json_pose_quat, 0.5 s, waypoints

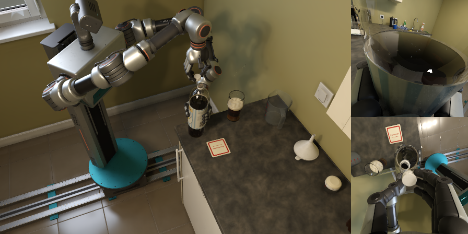R 589 72 371, -1 0 -100, -78 -63 1, 22, tips 0 -20 145, 23 17 146, 0 19 146, -23 16 146. L 614 25 160, 28 -96 -9, -95 -29 12, 58, tips 0 40 144, 23 -32 145, 0 -36 146, -23 -40 146. Base. Camera 1011 -816 1250, -34 55 -76, 87 48 -4
{"right": {"position": [0.589, 0.072, 0.371], "rotation": [0.003, 0.902, -0.432, -0.003], "gripper": 0.022, "thumb": [0.000, -0.020, 0.145], "index": [0.023, 0.017, 0.146], "middle": [0.000, 0.019, 0.146], "ring": [-0.023, 0.016, 0.146]}, "left": {"position": [0.614, 0.025, 0.160], "rotation": [0.435, 0.618, -0.407, 0.514], "gripper": 0.058, "thumb": [0.000, 0.040, 0.144], "index": [0.023, -0.032, 0.145], "middle": [0.000, -0.036, 0.146], "ring": [-0.023, -0.040, 0.146]}, "base": [0.000, 0.000, 0.000]}

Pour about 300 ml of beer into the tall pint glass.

{"right": {"position": [0.587, 0.079, 0.368], "rotation": [-0.002, 0.906, -0.424, -0.003], "gripper": 0.007, "thumb": [0.000, -0.017, 0.144], "index": [0.023, 0.016, 0.146], "middle": [0.000, 0.015, 0.145]}, "left": {"position": [0.612, 0.025, 0.162], "rotation": [0.432, 0.621, -0.410, 0.510], "gripper": 0.043, "thumb": [0.000, 0.017, 0.139], "index": [0.023, -0.021, 0.144], "middle": [0.000, -0.022, 0.144], "ring": [-0.023, -0.024, 0.144]}, "base": [0.000, 0.000, -0.001]}
